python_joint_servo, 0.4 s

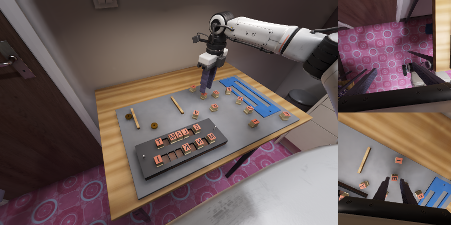R joints 94 54 -92 72 -88 91 0, 538 -408 76, 0 0 -100, 31 -95 0, 38. L joints 66 71 -46 123 96 -112 51, 350 330 140, 0 0 -100, 0 -100 0, 128. Torso joints 291. Base. Head -25 47. Camera 142 -34 460, 62 -29 -73, -42 -91 0
right.servo_j([1.636, 0.948, -1.614, 1.258, -1.534, 1.593, -0.006])
right.gripper.move(0.038)
left.servo_j([1.158, 1.248, -0.796, 2.154, 1.677, -1.959, 0.882])
left.gripper.move(0.128)
torso.move(0.291)
base.move(0.000, 0.000, 0.000)
head.move(-0.438, 0.820)

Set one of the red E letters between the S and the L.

right.servo_j([1.617, 0.952, -1.617, 1.268, -1.542, 1.567, 0.006])
left.servo_j([1.158, 1.247, -0.796, 2.153, 1.677, -1.959, 0.883])
head.move(-0.436, 0.820)
